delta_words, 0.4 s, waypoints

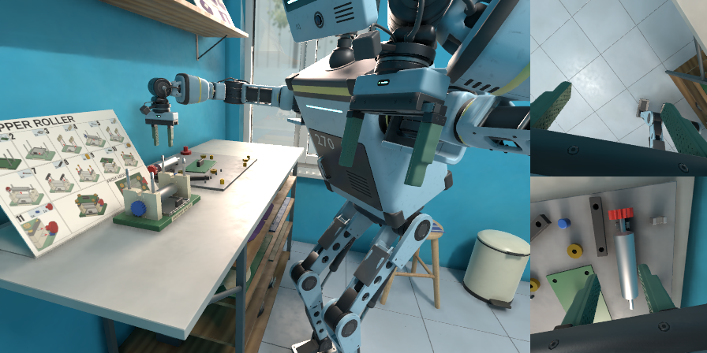R -389 242 1087, -1 100 0, -99 -1 14, 47. L 157 103 371, -14 98 -15, -41 8 91, 110. Base. Camera 370, 1 32 95, 100 -4 0

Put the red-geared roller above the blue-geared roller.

R left 5 down 5 away 25 cw 6 L near 1 tipaway 1 B500500500
